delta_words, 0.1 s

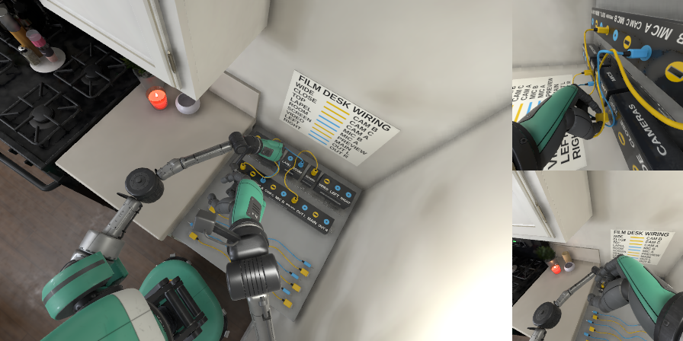R -32 519 155, -56 74 37, 55 0 84, 16, tips 15 25 124, 15 69 125, 6 43 74, -10 40 66, -22 39 59. L 167 935 455, 41 67 62, -83 0 56, 6, tips 10 -32 124, 15 -60 126, 7 -45 62, -10 -43 56, -22 -42 50. Base. Camera 1028, 8 93 36, 100 -8 0

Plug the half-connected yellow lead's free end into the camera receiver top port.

R right 0 open 1t500500500i500500500m500500500r500500500l500500500 L right 1 tipaway 0 close 6t507484496i503517494m500500500r500501500l500500500 B500500500
